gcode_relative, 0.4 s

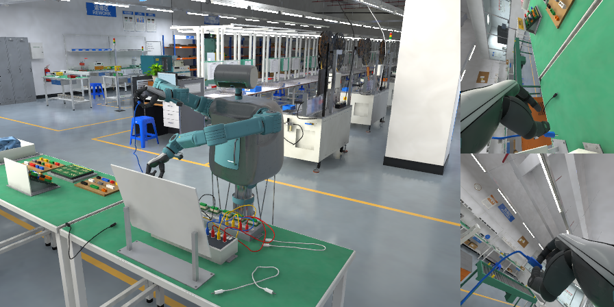R 570 -100 576, 79 -21 -57, 55 -15 82, 0, tips 17 37 105, 19 57 107, 6 45 63. L 516 -81 200, 40 41 -82, -71 70 1, 14, tips 15 -26 124, 15 -67 125, 6 -44 75. Base. Camera 1312 1418 832, -62 -73 -28, -76 65 1

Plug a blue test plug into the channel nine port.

T1 G91 G1 X0.0 Y0.0 Z0.0 A0.0 B0.0 C0.0 S0.2
T1 M100 (thumb) 1.2 0.5 0.2
T1 M100 (index) 0.2 0.0 -1.1
T2 G91 G1 X15.8 Y-3.0 Z-1.2 A0.0 B0.0 C0.0 S15.0
